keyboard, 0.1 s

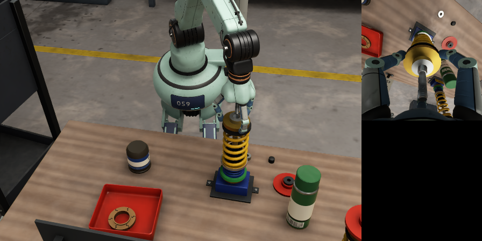R 131 788 913, 0 100 1, 96 1 -27, 73, tips 0 -44 146, 40 23 146, -38 22 146. Base. Camera 1097, -3 65 76, 100 4 0

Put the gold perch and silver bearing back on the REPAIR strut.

> f2 x15 thumb 0 -9 3 index 11 5 4 middle -11 5 4
